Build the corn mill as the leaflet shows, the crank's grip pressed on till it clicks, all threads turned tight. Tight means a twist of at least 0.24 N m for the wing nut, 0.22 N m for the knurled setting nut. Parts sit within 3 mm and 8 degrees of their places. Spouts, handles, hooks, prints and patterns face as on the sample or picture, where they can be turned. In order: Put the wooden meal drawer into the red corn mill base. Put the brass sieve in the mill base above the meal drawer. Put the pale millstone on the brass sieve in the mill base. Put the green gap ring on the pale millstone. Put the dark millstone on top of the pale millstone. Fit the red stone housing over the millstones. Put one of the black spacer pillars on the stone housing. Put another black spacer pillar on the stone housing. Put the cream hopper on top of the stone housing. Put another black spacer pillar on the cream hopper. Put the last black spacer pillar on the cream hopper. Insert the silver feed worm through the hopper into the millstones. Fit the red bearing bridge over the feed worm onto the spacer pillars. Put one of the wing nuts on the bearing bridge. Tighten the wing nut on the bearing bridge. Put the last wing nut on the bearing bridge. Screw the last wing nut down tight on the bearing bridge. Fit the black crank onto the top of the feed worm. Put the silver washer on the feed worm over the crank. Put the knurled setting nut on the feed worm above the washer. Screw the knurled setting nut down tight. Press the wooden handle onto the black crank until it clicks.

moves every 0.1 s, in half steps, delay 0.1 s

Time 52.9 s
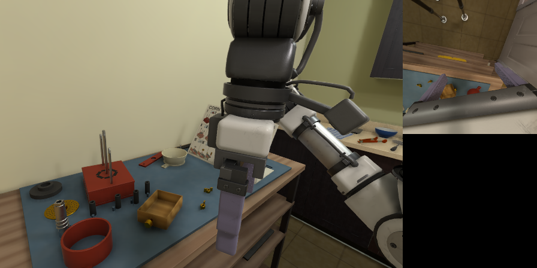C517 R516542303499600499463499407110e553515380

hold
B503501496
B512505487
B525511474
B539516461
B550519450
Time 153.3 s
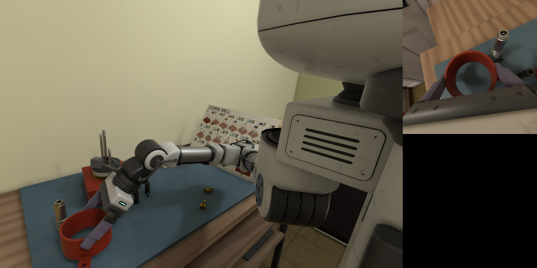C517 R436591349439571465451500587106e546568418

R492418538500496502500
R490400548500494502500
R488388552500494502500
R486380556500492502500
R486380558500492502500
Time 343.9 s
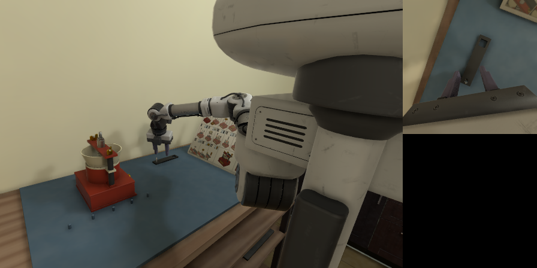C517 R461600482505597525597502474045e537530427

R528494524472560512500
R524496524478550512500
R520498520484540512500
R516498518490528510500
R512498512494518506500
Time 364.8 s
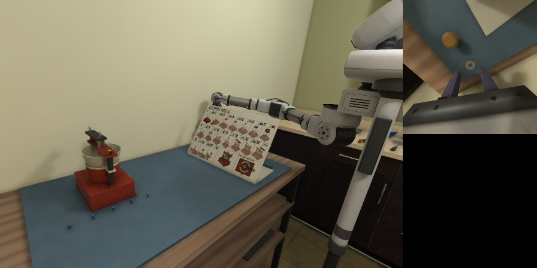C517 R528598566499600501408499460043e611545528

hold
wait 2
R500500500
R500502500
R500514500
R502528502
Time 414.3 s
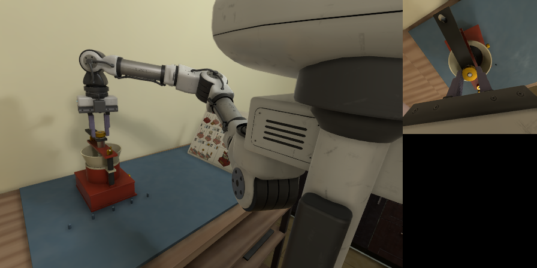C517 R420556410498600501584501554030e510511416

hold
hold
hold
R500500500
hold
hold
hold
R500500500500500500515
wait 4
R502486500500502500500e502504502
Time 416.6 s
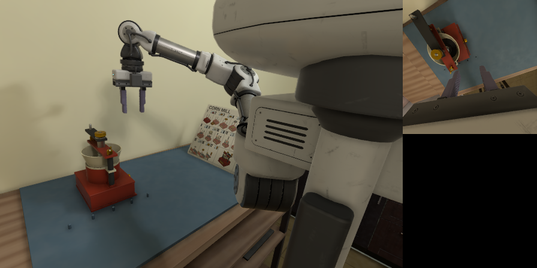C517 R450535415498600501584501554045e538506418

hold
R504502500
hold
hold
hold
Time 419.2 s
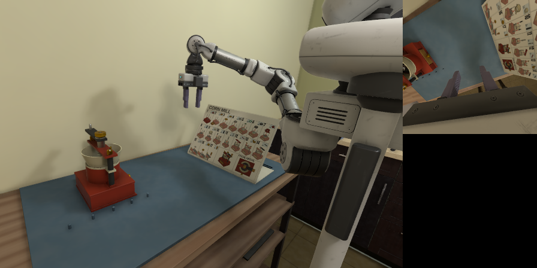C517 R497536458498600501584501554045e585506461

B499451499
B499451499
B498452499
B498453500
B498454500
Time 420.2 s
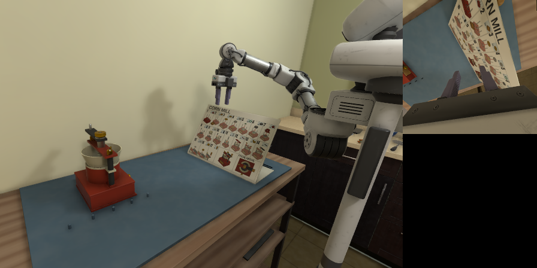C517 R531535491498600501585501553045e619506493

B498466499
B499469499
B499472500
B499475500
B499478500
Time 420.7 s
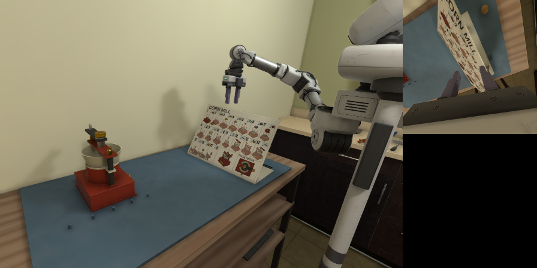C517 R543536502498600501585501553045e630506504

B499482499
B500485499
B500489500
B500492500
hold
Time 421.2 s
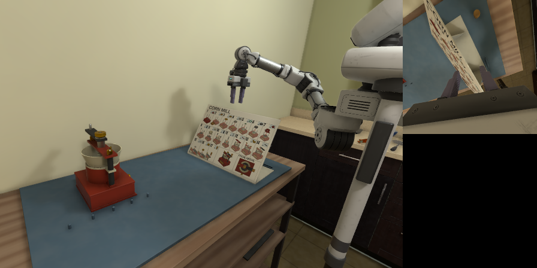C517 R549536508498600501585501553045e635506509

hold
hold
hold
hold
R500500504
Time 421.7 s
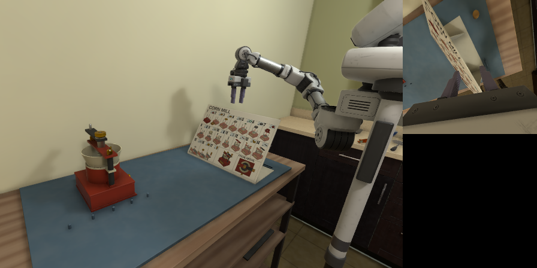C517 R549536508498600501585501553045e636506509

R498500518
R494500538
R490500564500498500500
R486500586
R482504606500496500500
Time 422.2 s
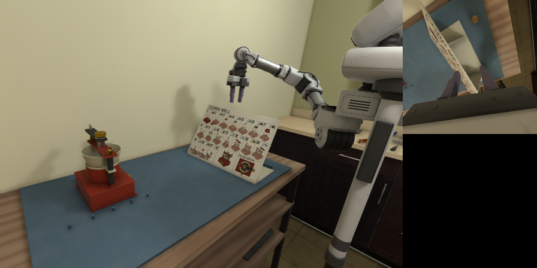C517 R548535517498600501584501554045e632508510

R480510618500496500500
R480530618500494500500
R482554610
R486586584502496500500
R490608558502494500500
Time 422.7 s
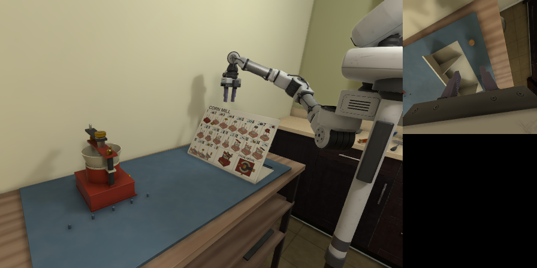C517 R543543545499600500583501556045e622515513

R494624530502494500500
R498628512502494500500
R500630502
R500626500500496500500
R500612498
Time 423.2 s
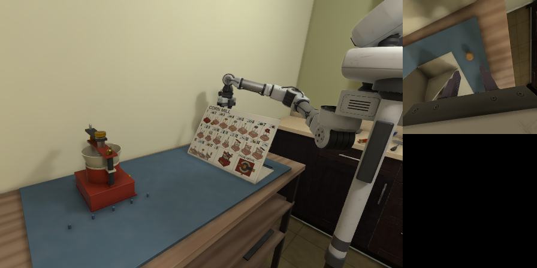C517 R542574551499600501580500560045e626530518

R500592498500496500500
R500566500
R498544500
R500524500
R500510500
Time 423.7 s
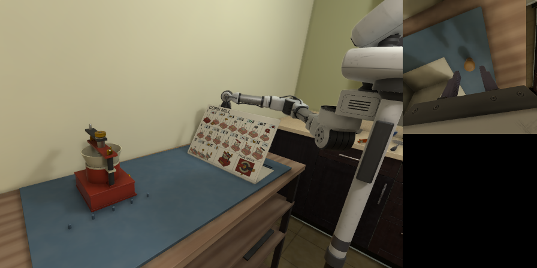C517 R542592551499600501579500562045e627538519

hold
R500500500
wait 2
R500518498
R500536498
R500552498
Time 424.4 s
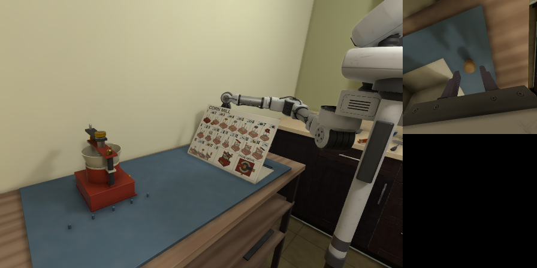C517 R542595551499600501579500562045e627540520

R500554500
R500542500
R500526500
R500510500
R500504500
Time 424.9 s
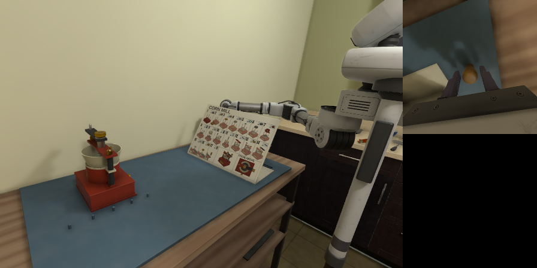C517 R542605551499600501579500562045e627544520

hold
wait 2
R500500500500500502460
R500500500500500502460
R500500500500500500460
R500500500500500500460
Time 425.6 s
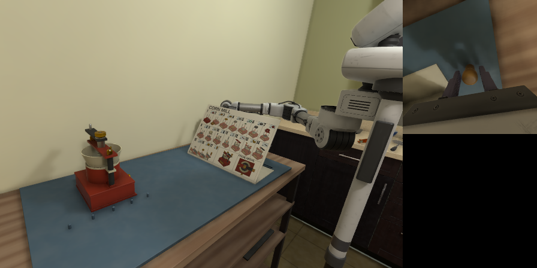C517 R542605551499600501579501562030e628544520

R500500500500500500470
hold
R500494500
R500486500
R500476500
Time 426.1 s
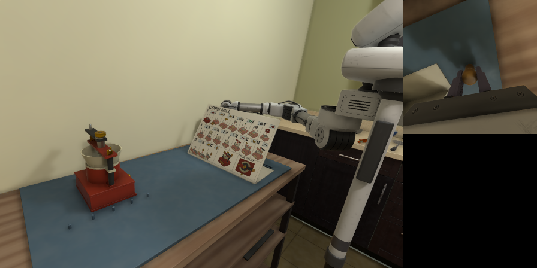C517 R542604551498600501579501562028e628544520

R500470500
R500472500
R500484500
R500494500
hold
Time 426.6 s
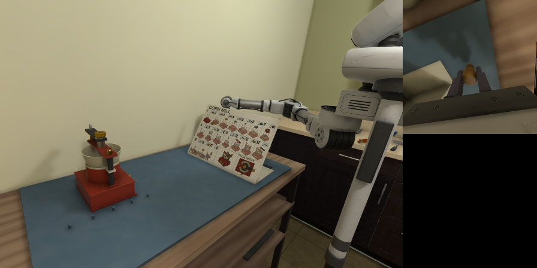C517 R542599551499600501579501562028e628541520

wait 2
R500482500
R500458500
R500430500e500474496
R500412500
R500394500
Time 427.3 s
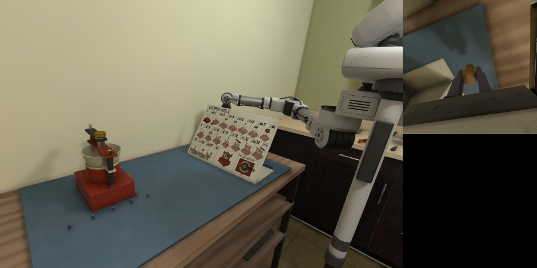C517 R542590551498600501579501562028e627536519

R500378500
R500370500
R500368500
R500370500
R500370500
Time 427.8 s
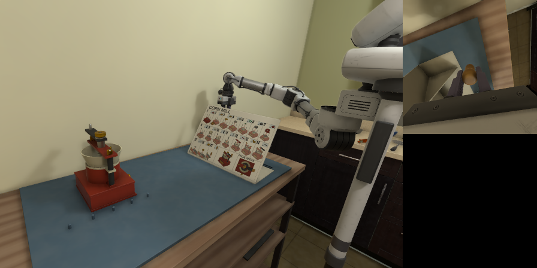C517 R542558551498600501579501562028e623521515

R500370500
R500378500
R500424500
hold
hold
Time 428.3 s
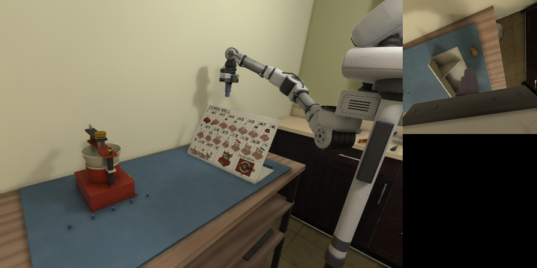C517 R542532550498600501579501562000e615510509

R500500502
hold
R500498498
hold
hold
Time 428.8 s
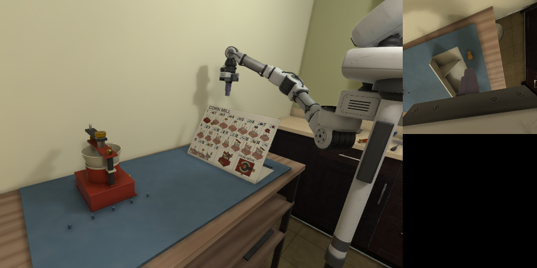C517 R542532550499600501579500562000e615509509

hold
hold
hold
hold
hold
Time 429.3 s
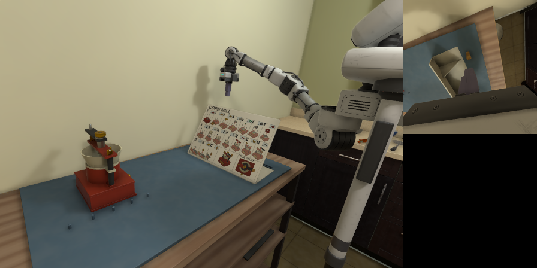C517 R542532550498600501579501562000e615510509

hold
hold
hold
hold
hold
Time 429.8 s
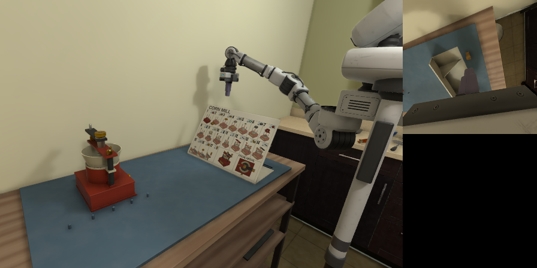C517 R542532550498600501579501562000e615510509

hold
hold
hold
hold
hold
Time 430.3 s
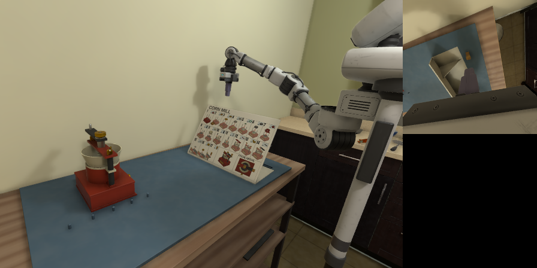C517 R542532550498600501579501562000e615510509

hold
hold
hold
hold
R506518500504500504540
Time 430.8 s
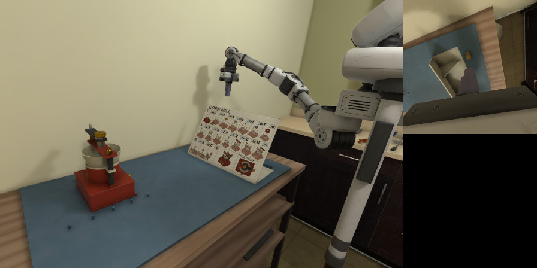C517 R542532550498600501579501562000e615510509

R512538498508500508540
R520562498516500512540
R524576496522500516540
R526588494526500520540
R526590494530500524535
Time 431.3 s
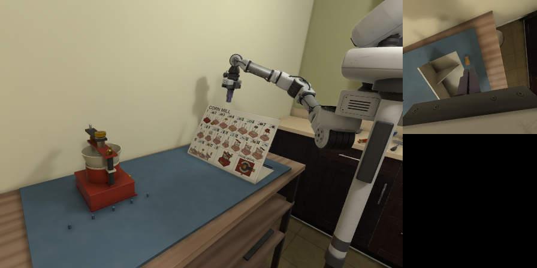C517 R546545550489599513579500562016e636516513

R524590494532500526500
R522590492534500528500
R518590490534500528500e594558490
R514590488534500526500e580564490
R508588486534500526500
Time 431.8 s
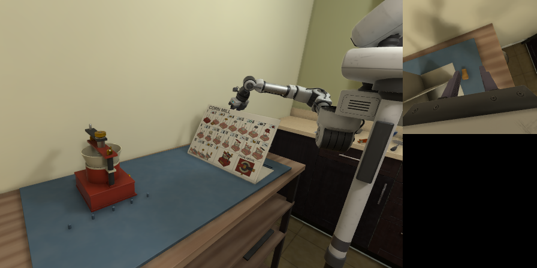C517 R552568548468586540579501562044e661529512

R504590484532500524500
R496588478530500522500
R486584472528500520500
R474574466520500516500
R470564466512500510500
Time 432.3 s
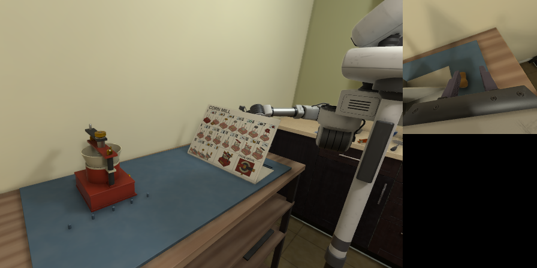C517 R551590542453565560579501562044e668549512

R474546474506500504500
R482530482
R492514490
R498508496
R500502500
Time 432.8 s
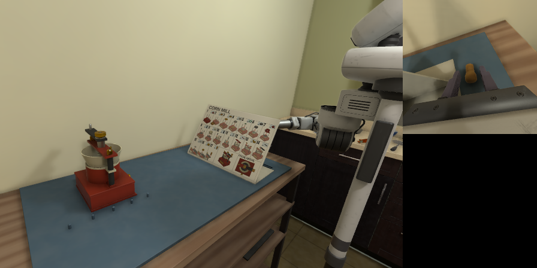C517 R546599537451561562579501562044e664556513

hold
hold
hold
R496512504
R492526506500502500500
R490538508
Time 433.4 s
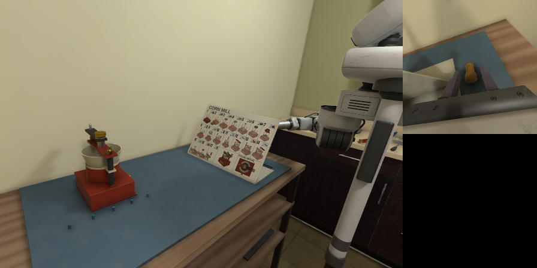C517 R545601538451561562579501562044e663558513

R490540506
R494532506e492512502
R498520504e494508500
R500508502e498502500
hold
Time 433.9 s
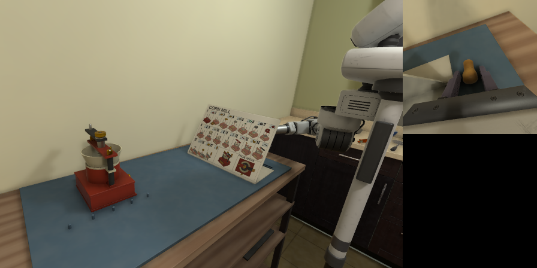C517 R544608539451561562579501561044e661562514

hold
hold
R500500500500500500460
R500500500500500500460
R500500500500500500460
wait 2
R500500500500500500469
R500498500
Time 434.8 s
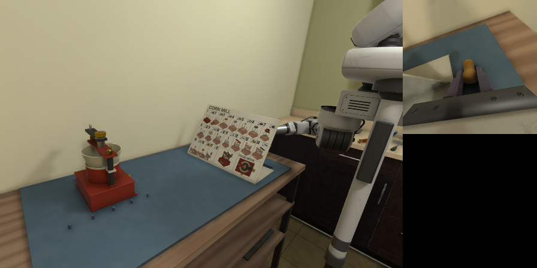C517 R544608539451561562579501561029e661561514

R500492500
R500484502
R504472506
R510464508
R512466510
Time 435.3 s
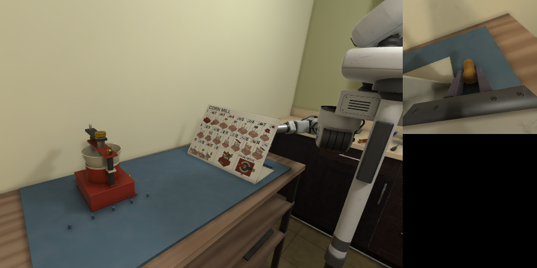C517 R544604540451561562579501561029e662558514

R510474510
R506486508
hold
R502498502
hold
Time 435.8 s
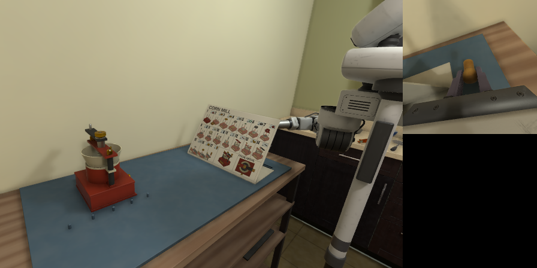C517 R546600541451561562579501561029e664556513

hold
hold
R506490506
R514478516e514476494
R526458526494506496500e514452496
R532442528488510492500e508434496
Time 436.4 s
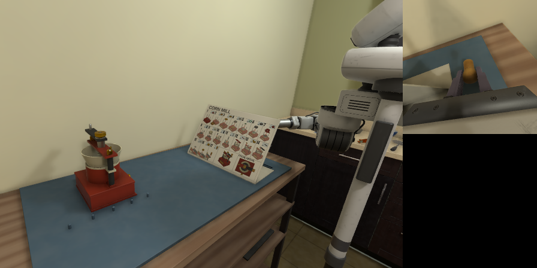C517 R548596544452562562579501561029e666551512

R530430524480516486500
R526416520476518484500
R518414510472522484500
R514412504470524484500
R510412500468524484500
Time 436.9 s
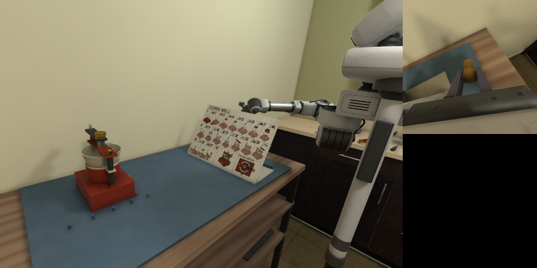C517 R554577549469578555588501548029e662533513

R510412498466524484500
R510412492466524486500
R506412484464526488500
R500414470464526490500
R494416460464524492500
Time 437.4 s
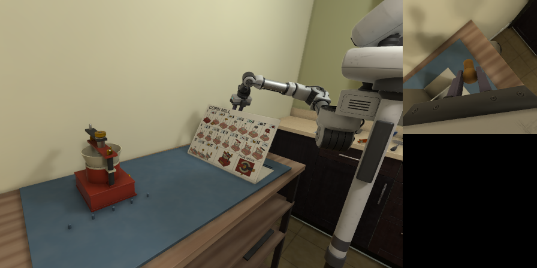C517 R557555547489594533596501527029e648518513

R490420448466522492500
R488426442468522494500
R486430440472520496500
R486438446476516498500
R490452458482512498500
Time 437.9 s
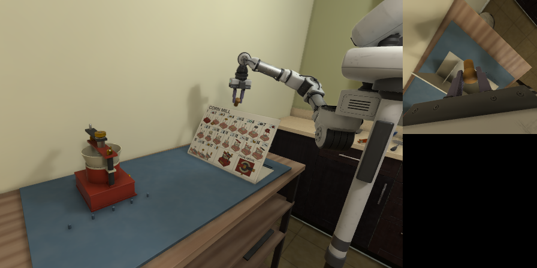C517 R554536533498600508600501509029e637509510

R492466474490508498500
R496482486
R498494494498502500500
R500500498
hold
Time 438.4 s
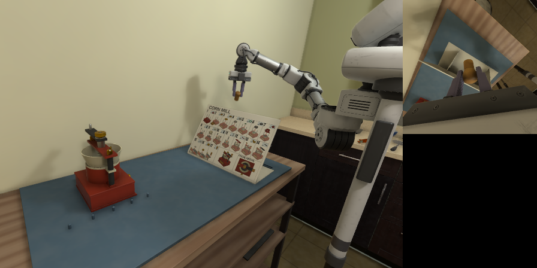C517 R553529528499600501600501503029e634507509

hold
hold
B500502500
B500506500
B500511500
B500515500
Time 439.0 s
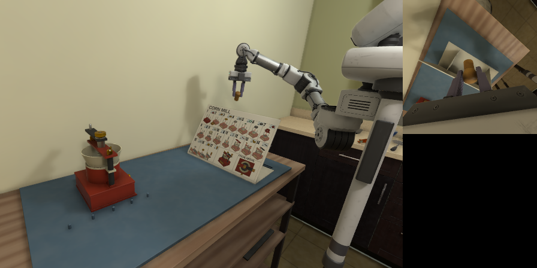C517 R552530527499600501600501503029e633507508

B501519500
B501524500
B501528500
B500531500
B501534500
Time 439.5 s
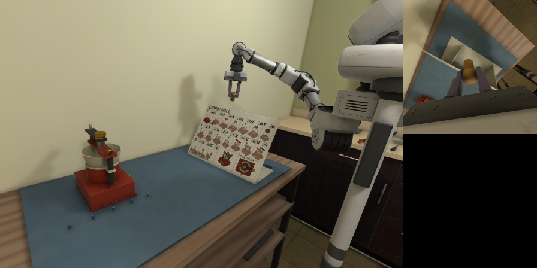C517 R543530519499600501600501503029e624507499

B501538500
B501540500
B501543500
B501544500
B501546500
